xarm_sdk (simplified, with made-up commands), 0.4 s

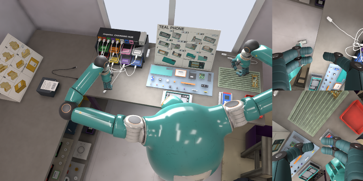R 350 -432 193, 0 0 -100, -94 -35 1, 14, tips 0 -16 130, 12 15 130, -12 15 131. L 388 358 219, 0 0 -100, 98 -18 0, 21, tips 0 20 129, 12 -19 130, -12 -19 130. Base. Camera -295 179 1348, 48 2 -88, -13 -99 -9
right.set_servo_cartesian([349.6, -431.6, 193.3, 179.7, -0.1, -69.4])
right.set_gripper_position(93)
right.move_thumb(0.0, -16.0, 129.6)
right.move_index(11.5, 15.0, 130.4)
right.move_middle(-11.5, 14.7, 130.6)
left.set_servo_cartesian([388.3, 358.4, 219.4, -179.8, 0.0, 79.8])
left.set_gripper_position(144)
left.move_thumb(0.0, 19.9, 129.5)
left.move_index(11.5, -18.5, 130.5)
left.move_middle(-11.5, -18.5, 130.4)
base.move(0.0, 0.0, 0.0)

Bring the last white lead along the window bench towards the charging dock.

right.set_servo_cartesian([349.9, -431.5, 193.3, 179.8, -0.1, -69.4])
right.move_thumb(0.0, -16.1, 129.4)
right.move_index(11.5, 14.5, 130.5)
right.move_middle(-11.5, 14.7, 130.4)
left.set_servo_cartesian([388.4, 358.3, 219.4, -179.7, 0.0, 79.8])
left.set_gripper_position(145)
left.move_thumb(0.0, 19.8, 129.5)
left.move_index(11.5, -18.5, 130.2)
left.move_middle(-11.5, -19.0, 130.5)
base.move(-4.5, -18.7, 1.0)
